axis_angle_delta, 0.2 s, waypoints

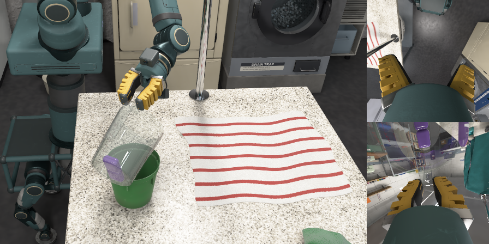R 266 -711 295, -51 -83 -25, 85 -52 1, 18. L 393 -18 460, 0 0 -100, 0 100 0, 87. Camera 239 -1486 848, 14 77 -62, 99 -13 6

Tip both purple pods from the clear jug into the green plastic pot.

right position: -0.3 -0.3 0.2; rotation: 0.89 -0.45 -0.01 1.0; gripper: 0.8
left position: 0.0 0.0 0.0; gripper: 8.7
